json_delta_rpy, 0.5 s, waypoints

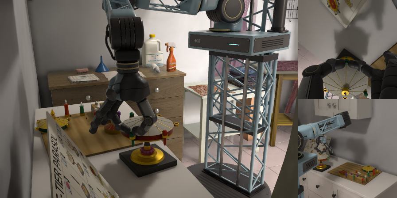R 781 261 944, 0 1 -100, 42 -91 -1, 6, tips 0 -18 158, 30 110 168, 0 12 161, -30 116 164. Base. Camera 1204 899 1283, -58 -76 -30, -79 61 -2

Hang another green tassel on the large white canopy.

{"arm": {"position": {"x": 0.2, "y": 0.1, "z": 0.1}, "rotation": {"roll": 0.0, "pitch": 0.0, "yaw": -0.2}, "grip": 0.06, "thumb": {"thumb_x": 0.0, "thumb_y": -1.7, "thumb_z": 0.2}, "index": {"index_x": 0.0, "index_y": 1.4, "index_z": -1.0}, "middle": {"middle_x": 0.0, "middle_y": 2.4, "middle_z": 0.0}, "ring": {"ring_x": 0.0, "ring_y": 0.3, "ring_z": -0.2}}}
